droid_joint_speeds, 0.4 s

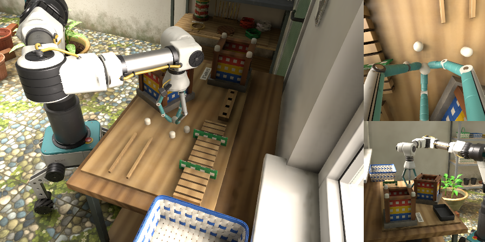R joints -39 99 49 103 -85 87 90, 478 -432 833, 1 0 -100, -35 94 0, 14, tips 0 -13 197, 12 8 199, -12 7 198. Torso joints 216. Base. Camera 330 -1150 1481, 17 73 -67, 98 -19 5

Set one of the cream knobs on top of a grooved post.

[0.23, 0.23, 0.31, 0.09, 0.34, 0.43, 0.32, 0.90, 0.000, 0.000, 0.000, 0.000, 0.000, 0.000, 0.000, 0.000, 0.000, 0.000, 0.000, 0.000, 0.000]
